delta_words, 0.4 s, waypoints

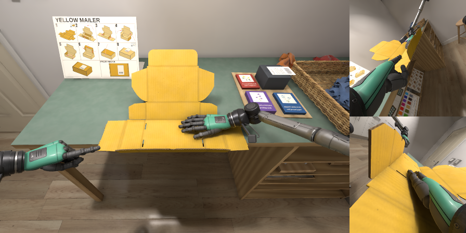R 114 549 387, -38 92 2, -92 -38 2, 30, tips 56 104 74, 27 143 96, 4 154 101, -18 145 97, -40 123 85. L -319 493 238, 34 92 20, -80 40 -44, 0, tips 30 -83 87, 27 -145 96, 5 -40 64, -10 -38 59, -21 -38 55. Base. Head 0 41. Camera 1319, 0 73 68, 100 0 0

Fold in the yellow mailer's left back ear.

R right 4 down 14 near 2 tipnear 1 tipright 4 close 15t500500500i501490509m501487513r501495505l499500500 L left 26 up 20 away 71 tipnear 5 cw 6 tipleft 10t500501499i500501500m500500500r500500500l500500500 B500500500
